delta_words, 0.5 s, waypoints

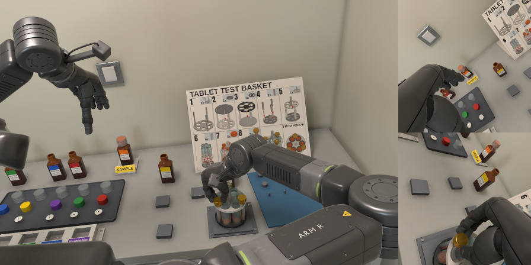R -20 613 656, -1 100 1, -71 -1 70, 13, tips 3 33 123, 21 61 127, 6 62 127, -10 40 60, -22 41 54. L -272 314 642, 0 100 0, -2 0 -100, 96, tips 15 12 123, 21 -106 124, 4 -106 125, -13 -107 122, -28 -104 102. Base. Camera 721, -6 51 86, 99 11 0

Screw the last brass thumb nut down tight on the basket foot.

R right 1 cw 1 close 13t502503500i500499500m500498500r500500499l500500499 L right 0 B500500500
